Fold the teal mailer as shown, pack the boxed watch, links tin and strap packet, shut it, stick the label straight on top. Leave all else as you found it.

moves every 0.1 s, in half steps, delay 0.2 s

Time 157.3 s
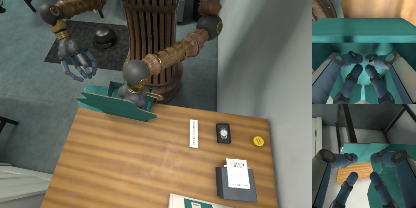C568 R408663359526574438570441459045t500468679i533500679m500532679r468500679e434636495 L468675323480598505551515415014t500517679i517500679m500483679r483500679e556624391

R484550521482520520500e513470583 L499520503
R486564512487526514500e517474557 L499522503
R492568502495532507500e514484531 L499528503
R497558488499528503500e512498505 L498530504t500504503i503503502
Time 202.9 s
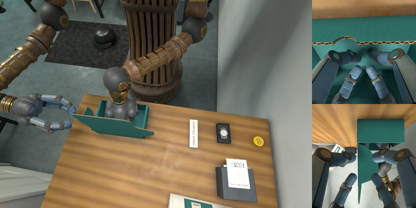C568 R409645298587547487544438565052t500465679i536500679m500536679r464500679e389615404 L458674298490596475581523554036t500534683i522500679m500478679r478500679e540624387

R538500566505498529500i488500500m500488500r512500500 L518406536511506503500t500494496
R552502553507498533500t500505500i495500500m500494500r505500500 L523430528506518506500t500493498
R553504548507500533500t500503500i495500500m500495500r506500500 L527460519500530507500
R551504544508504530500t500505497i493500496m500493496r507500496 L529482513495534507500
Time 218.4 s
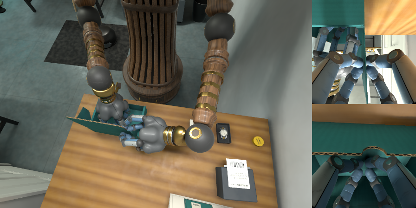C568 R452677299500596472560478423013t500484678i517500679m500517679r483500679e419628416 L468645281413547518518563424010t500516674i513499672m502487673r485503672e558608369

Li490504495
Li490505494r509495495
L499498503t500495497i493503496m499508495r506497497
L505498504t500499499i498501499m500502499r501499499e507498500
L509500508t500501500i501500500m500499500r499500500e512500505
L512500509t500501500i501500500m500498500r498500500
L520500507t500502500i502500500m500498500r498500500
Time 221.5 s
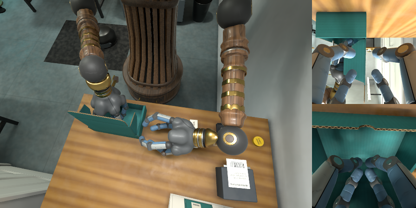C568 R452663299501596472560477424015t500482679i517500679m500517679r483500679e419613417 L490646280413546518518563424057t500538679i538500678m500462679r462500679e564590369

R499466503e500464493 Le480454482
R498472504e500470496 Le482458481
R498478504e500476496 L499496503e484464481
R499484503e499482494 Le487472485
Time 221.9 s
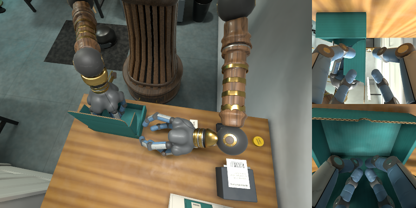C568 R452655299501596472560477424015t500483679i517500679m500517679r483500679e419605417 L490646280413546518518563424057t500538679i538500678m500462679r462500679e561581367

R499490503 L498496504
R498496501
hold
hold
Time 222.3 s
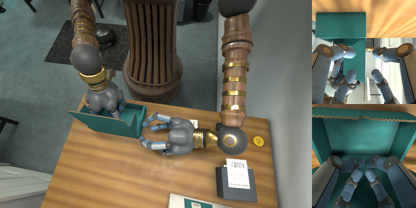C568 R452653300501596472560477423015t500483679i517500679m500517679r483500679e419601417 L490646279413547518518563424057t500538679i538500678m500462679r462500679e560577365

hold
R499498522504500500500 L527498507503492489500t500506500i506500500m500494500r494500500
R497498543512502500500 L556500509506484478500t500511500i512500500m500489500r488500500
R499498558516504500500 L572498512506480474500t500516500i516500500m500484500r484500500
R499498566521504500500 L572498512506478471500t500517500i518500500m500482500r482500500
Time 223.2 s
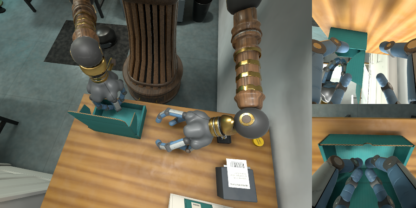C568 R452653315500599487558489419015t500483679i517500679m500517679r483500679e419603422 L509647281425566506547559434097t500559679i558500679m500442679r442500679e573586381

R446494547511514498500 L571502510509480472500
R435492535506518499500 L572500512508480470500
R428492528503518501500 L571502510508480470500
R429492525501518502500 L570502508508480470500
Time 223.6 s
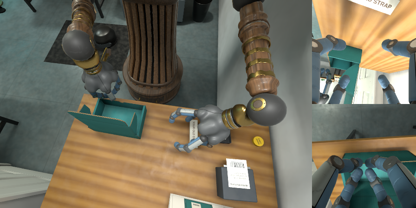C568 R444652328501600498551498414015t500483679i517500679m500517679r483500679e418606428 L526648282441581499569550447106t500563679i563500678m500437679r438500679e579588387

R428492523501518502500 L571502507506480471500e523490503
R428492523501518502500 L571502507506480471500
R429492525501518502500 L572502509508478470500
R429492525500520500500 L570502508508478470500
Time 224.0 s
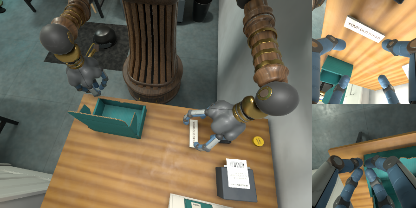C568 R429650333500600499538499408015t500483679i517500679m500517679r483500679e416608434 L543650284460592496585535462106t500563679i563500678m500437679r438500679e584588391

R429492525500518500500 L570502508508480470500
R432492523500516500500 L570502508508480470500
R442494520501516502500 L567502508508480470500
R456496516501512502500 L560504507507482473500
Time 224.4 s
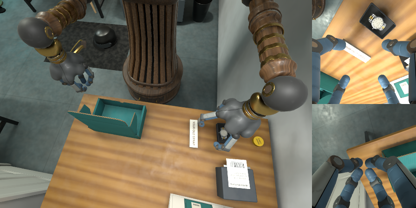C568 R413649338500600499525499403015t500483679i517500679m500517679r483500679e414609439 L559651285482598497596517479106t500563679i563500678m500437679r438500679e587586391

R474496511 L534502503504490484500
R491498505500502500500 L511498503
hold
R499500503
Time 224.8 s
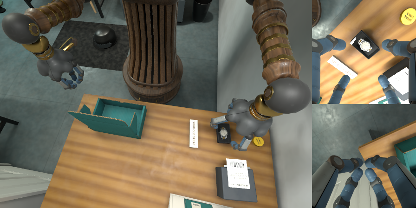C568 R404648341500600499517499401015t500483679i517500679m500517679r483500679e413609441 L573652286500600500600500492106t500563679i563500678m500437679r438500679e589584390

hold
hold
L497496502
R498500504 L496496505
hold
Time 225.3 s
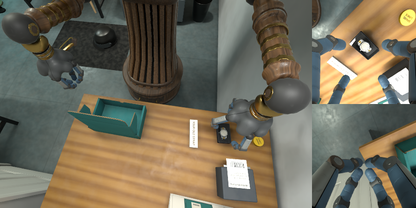C568 R404648341500600499516499401015t500483679i517500679m500517679r483500679e413609441 L573652286500600500600500491106t500563679i563500678m500437679r438500679e589584389

hold
L498496501
hold
L498512501
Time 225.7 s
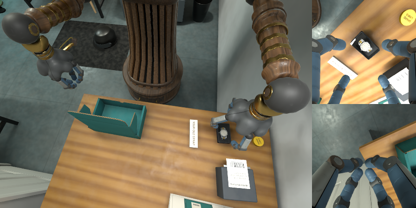C568 R403648341500600499516499401015t500483679i517500679m500517679r483500679e413609441 L572652287500600500600500491106t500563679i563500678m500437679r438500679e589584390

L498536504
L498556504500498500500
L498564501e488504495
L497564502497498499500e489502493
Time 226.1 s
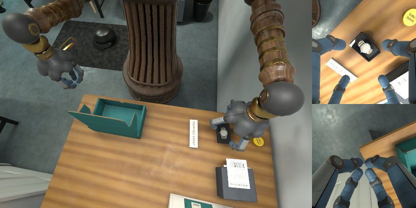C568 R403648341500600499516499401015t500483679i517500679m500517679r483500679e413609441 L572657286500600501600500491106t500563679i563500678m500437679r438500679e588585390

L497560502e484504493
L499552503
L499544503
L499528503
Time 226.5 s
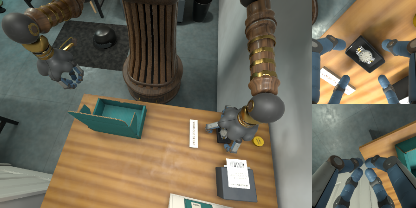C568 R403648341500600499516499401015t500483679i517500679m500517679r483500679e413609441 L572672286500600500600500493106t500563679i563500678m500437679r438500679e585586389

L498510504
hold
L499496503
hold
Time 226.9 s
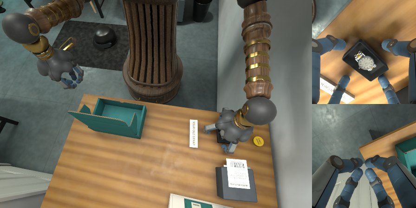C568 R403648341500600499516499401015t500483679i517500679m500517679r483500679e413609441 L572677286500600500600500493106t500563679i563500678m500437679r438500679e583587389

hold
hold
hold
L501496502
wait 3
Lt500495500i496500500m500505500r505500500
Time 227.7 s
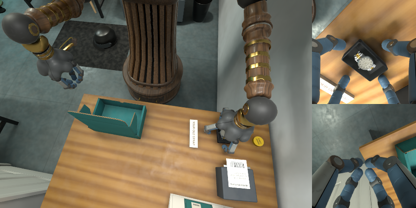C568 R403648341500600499516499401015t500483679i517500679m500517679r483500679e413609441 L572677286500600500600500493106t500563679i563500678m500437679r438500679e583587389

hold
Lt500495500i496500500
Lt500495500i496500500m500505500r505500500
Lt500495500i496500500m500505500r505500500
Lt500495500i496500500
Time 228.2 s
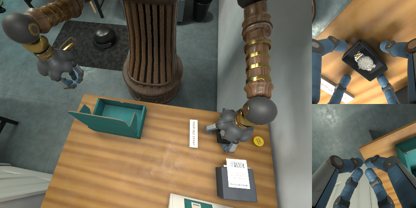C568 R403648341500600499516499401015t500483679i517500679m500517679r483500679e413609441 L572677286500600500600500493097t500558679i560500678m500441679r442500679e583587389

Lt500495500i496500500m500505500r505500500
Lt500495500i496500500m500504500r500499500
Lt500495500i496500500m500504500
Lt500495500i501500500m500504500
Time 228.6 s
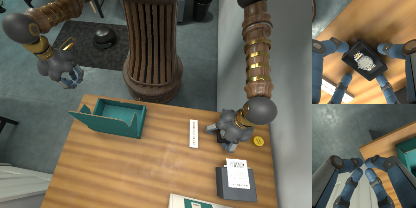C568 R403648341500600499516499401015t500483679i517500679m500517679r483500679e413609441 L572677286500600500600500493085t500551679i555500678m500447679r447500679e583587389

Lt500495500i501500500m500504500
Lt500495500m500504500
Lt500495500m500504500
Lt500495500m500504500
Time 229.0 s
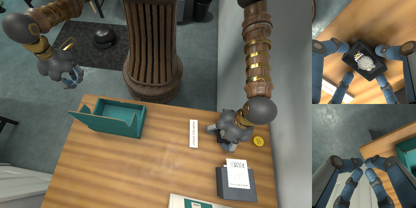C568 R403648341500600499516499401015t500483679i517500679m500517679r483500679e413609441 L572677286500600500600500493074t500545679i555500679m500452679r445500679e583587389

Lt500496500m500504500
Lt500495500m500504500
Lt500495500m500504500
Lt500495500m500504500
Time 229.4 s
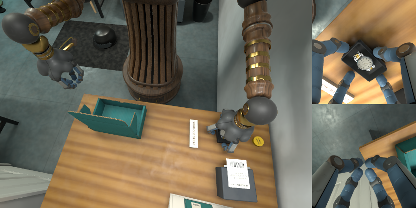C568 R403648341500600499516499401015t500483679i517500679m500517679r483500679e413609441 L572677286500600500600500493064t500540679i555500679m500456679r445500679e583587389

Lt500495500m500504500
Lt500495500m500504500
Lt500498500m500504500
Lt500498499i497500500m500503499r503500500
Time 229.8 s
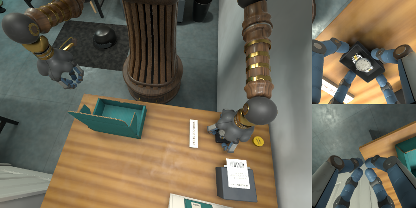C568 R403648341500600499516499401015t500483679i517500679m500517679r483500679e413609441 L572677286500600500600500493054t500534679i555500679m500460679r445500679e583587389

Lt500495497i492500498m500507497r508500498
Lt500492496i488500497m500511495r512500497
Lm500512495
Lm500511496
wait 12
L497478502
L497448502
L498418504
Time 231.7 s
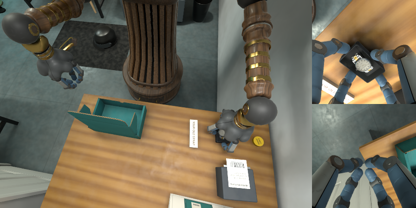C568 R403648341500600499516499401015t500483679i517500679m500517679r483500679e413609441 L572677286500600500600500493051t500533678i553500678m500462678r448500678e583587389

L494400506500498500500
L476406514502494499500
L443430529503490501500e498504504
L416458542503486501500
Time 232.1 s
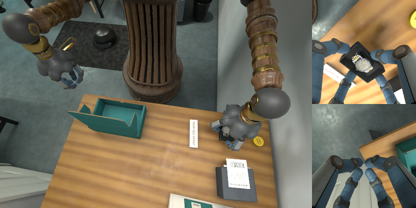C568 R403648341500600499516499401015t500483679i517500679m500517679r483500679e413609441 L572661286500600499600500494051t500533678i553500678m500462678r448500678e586586391

L404482549502484499500
L398496552500484500500
L399500554501484502500
L401500553503482501500
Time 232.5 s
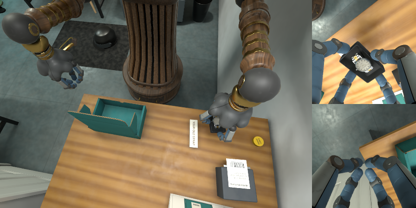C568 R403648341500600500516500401015t500483679i517500679m500517679r483500679e413609441 L556651294501600499600499503051t500533678i553500678m500462678r448500678e583591395

L400500551503482501500
L400500551500484500500e457520513
L400498551500484500500
L400498547500482500500
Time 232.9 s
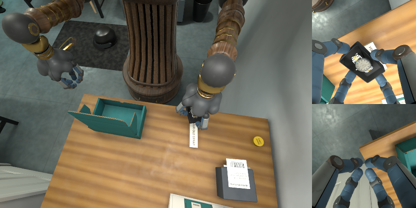C568 R403648341500600499516499401015t500483679i517500679m500517679r483500679e413609441 L535651305500600500599500517051t500533678i553500678m500462678r448500678e572598401

L397498541501482502500
L396498535501484502500
L396498528500484500500
L394498525500482500500
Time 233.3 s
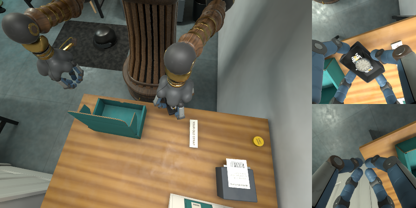C568 R403648341500600499516499401015t500483679i517500679m500517679r483500679e413609441 L512651315500600500595500530051t500533678i553500678m500462678r448500678e562602404

L393498523501482502500e464490466
L392498521499484503500e464488461
L395498519498484501500
L395498519498484501500
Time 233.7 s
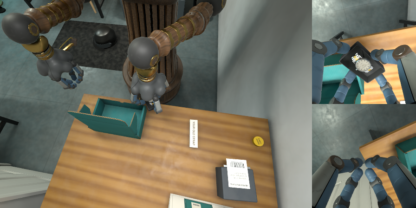C568 R403648341500600499516499401015t500483679i517500679m500517679r483500679e413609441 L489651320501600501590499543051t500533678i553500678m500462678r448500678e553602399

L394498513499484503500
L408500484499488503500
L434504441499494503500
L455506418499498503500
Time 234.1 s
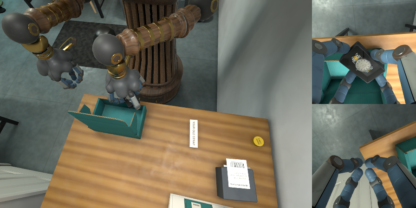C568 R403648341500600499516499401015t500483679i517500679m500517679r483500679e413609441 L465652323501600500584499554051t500533678i553500678m500462678r448500678e542599391

L468504417
L481502439
L496498472
hold
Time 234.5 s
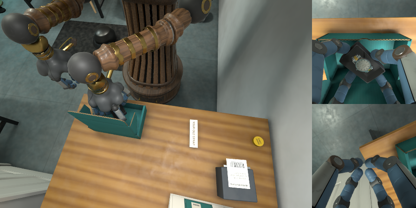C568 R403648341500600499516499401015t500483679i517500679m500517679r483500679e413609441 L453653308501600501582499556051t500533678i553500678m500462678r448500678e532588376

hold
hold
hold
hold
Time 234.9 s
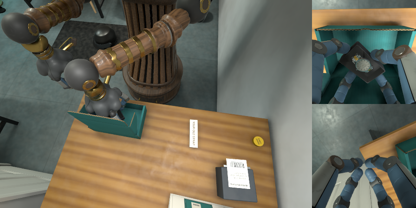C568 R403648342500600499516499401015t500483679i517500679m500517679r483500679e413610441 L452653305500600500583500556051t500533678i553500678m500462678r448500678e531586374

L504500500
L506500499
hold
hold
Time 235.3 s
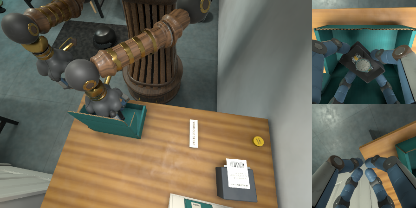C568 R403648341500600499516499401015t500483679i517500679m500517679r483500679e413609441 L452654304500600500583500556051t500533678i553500678m500462678r448500678e531587374

R501498502 L501502502
L501524502500496500500e496494493
L501548502500494500500
L501562502500494500500
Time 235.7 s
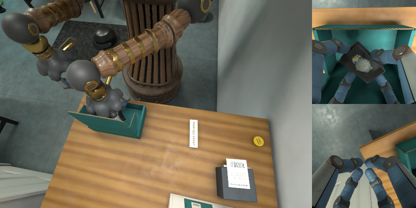C568 R403648341500600499516499401015t500483679i517500679m500517679r483500679e413610441 L453654304500600500583500556051t500533678i553500678m500462678r448500678e531587374

L501564502500494500500
L501556502498494501500
L501546502498496501500
L500536504
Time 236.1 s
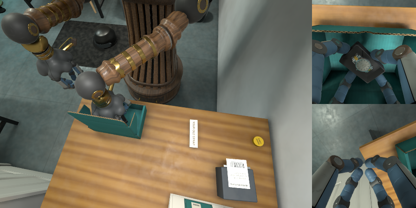C568 R403648341500600499516499401015t500483679i517500679m500517679r483500679e413609441 L453667304501600501580499560051t500533678i553500678m500462678r448500678e529587375

L502526503
L501514502
L501502502
hold
